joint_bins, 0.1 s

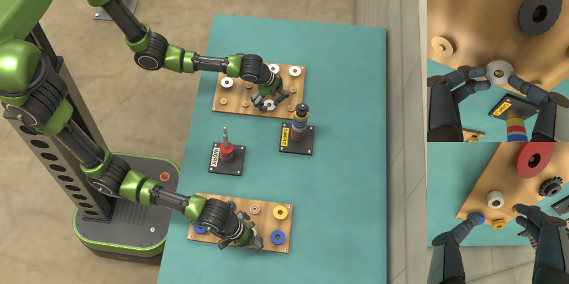R joints 14 11 86 1 -57 -138, 622 -289 63, 23 41 -88, -70 70 14, 62, tips 0 -40 146, 12 39 147, -12 39 147. L joints 0 14 76 -11 -53 -151, 624 216 15, 2 -12 -99, 93 38 -3, 29, tips 0 24 130, 12 -25 131, -12 -18 129. Torso joints 719. Base. Camera 672 -815 1604, -13 47 -87, 99 16 -6

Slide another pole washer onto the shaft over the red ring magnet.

128 128 128 128 128 128 126 128 128 128 128 128 128 128 128 128 128 128 128 128 128 128 28 128 131 129 128 125 130 128 128 128 128 128 128 128
